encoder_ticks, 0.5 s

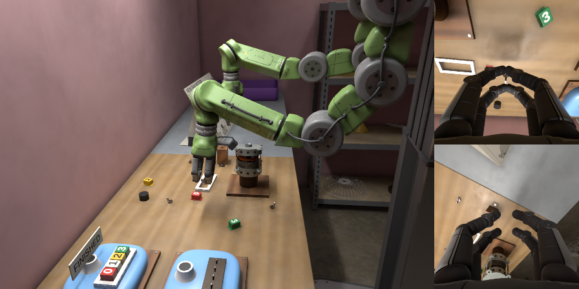R joints 5 -8 73 40 131 134 -91, 529 -237 174, 0 0 -100, -80 -60 0, 19, tips 19 -17 146, 18 18 146, -18 18 147, -18 -18 147. L joints -3 0 27 84 132 132 51, 515 173 107, 11 -1 -99, -11 99 -2, 0, tips 19 3 144, 18 -8 146, -18 -4 145, -18 4 145. Torso joints 798. Base. Camera 214 987 563, 28 -89 -37, -96 -28 -4
2106,1959,2880,2506,3535,3568,1009,19,19,-17,146,18,18,146,-18,18,147,-18,-18,147,2013,2050,2350,3007,3549,3552,2633,0,19,3,144,18,-8,146,-18,-4,145,-18,4,145,798,0,0,2048

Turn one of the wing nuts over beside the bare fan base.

2106,1959,2880,2506,3535,3567,1009,19,19,-18,146,18,19,146,-18,18,147,-18,-18,147,1915,2023,2361,3085,3406,3682,3072,1,19,-35,111,18,45,90,-18,46,90,-18,-45,90,798,0,0,2048
